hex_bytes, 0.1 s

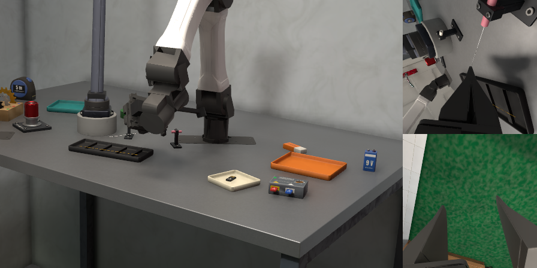R -518 336 1245, -3 100 6, 100 3 2, 75. L -119 421 1525, -61 56 56, 15 77 -62, 0. Camera 1263, 1 27 96, 100 -4 0

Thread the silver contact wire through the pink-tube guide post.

800800800800800800000800800800800800800FFF
